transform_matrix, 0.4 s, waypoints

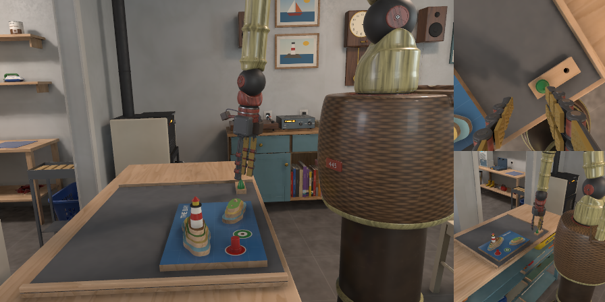R 377 -213 90, 9 -9 -99, -78 -62 -2, 45. Base. Camera 789 677 368, -37 -91 -21, -92 38 -3
matrix: 0.617 -0.782 0.088 0.377 -0.777 -0.623 -0.086 -0.213 0.122 -0.015 -0.992 0.090; gripper: 0.045
base: 0.000 0.000 0.000

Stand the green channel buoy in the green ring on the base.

matrix: 0.615 -0.785 0.077 0.368 -0.779 -0.619 -0.094 -0.235 0.121 -0.003 -0.993 0.088
